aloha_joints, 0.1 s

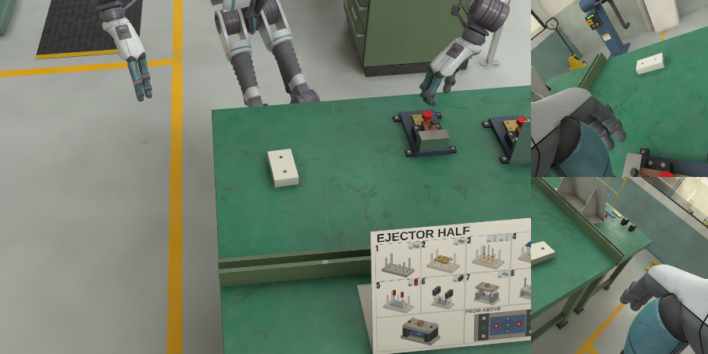R joints 55 143 -34 112 -31 34 160, 539 -605 265, 0 0 -100, 100 0 0, 119, tips 21 -14 152, 30 130 154, 6 130 155. L joints 141 42 -94 76 122 -70 -40, 860 174 190, -1 1 -100, -30 95 1, 52, tips 21 -22 153, 34 -95 154, 9 -94 154. Torso joints 267. Base. Camera 1981 -801 1326, -65 25 -72, 39 92 -2
[2.464, 0.735, -1.642, 1.331, 2.136, -1.218, -0.705, 0.44, 0.021, -0.022, 0.153, 0.034, -0.095, 0.154, 0.009, -0.094, 0.154, 0.963, 2.490, -0.599, 1.956, -0.550, 0.596, 2.799, 1.00, 0.021, -0.014, 0.152, 0.030, 0.130, 0.154, 0.006, 0.130, 0.155, 0.267, 0.000, 0.000, 0.000]

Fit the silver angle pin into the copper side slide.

[2.464, 0.747, -1.632, 1.348, 2.135, -1.206, -0.704, 0.59, 0.021, -0.012, 0.153, 0.034, -0.104, 0.154, 0.009, -0.103, 0.154, 0.961, 2.491, -0.598, 1.956, -0.550, 0.595, 2.800, 1.00, 0.021, -0.014, 0.152, 0.030, 0.130, 0.154, 0.006, 0.130, 0.155, 0.267, 0.000, 0.000, 0.000]
